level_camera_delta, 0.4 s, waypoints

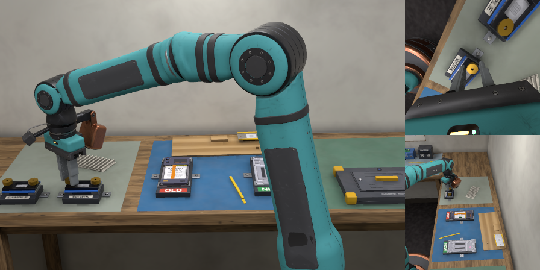R -353 645 1233, 1 100 0, -73 0 68, 31. Camera 696, -1 40 92, 100 2 0

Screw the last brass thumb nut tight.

R500500500500375501500
